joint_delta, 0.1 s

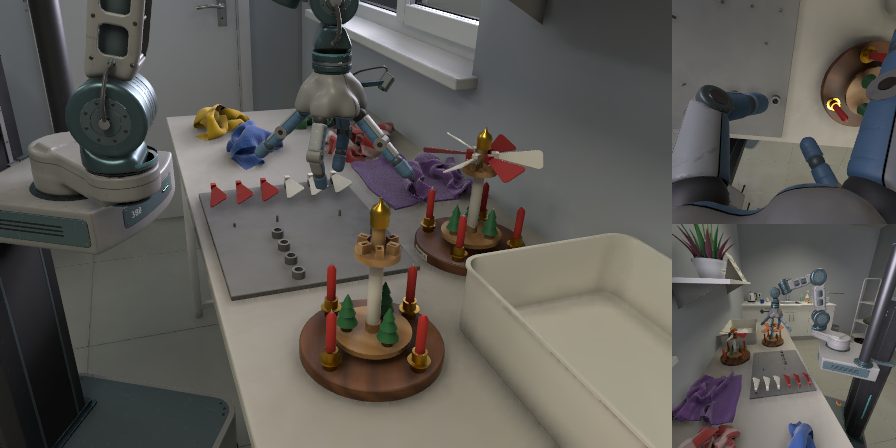R joints 30 -48 3 114 1 62 115, 514 13 212, 1 -1 -100, -15 -99 1, 59, tips 0 -36 157, 124 0 138, 0 41 158, -124 0 138. Torso joints 581. Base. Camera 683 -854 563, -16 88 -45, 98 19 3

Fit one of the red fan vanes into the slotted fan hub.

R474442481555493468420479t500512500i500500500m500488500r500500500 B500500500
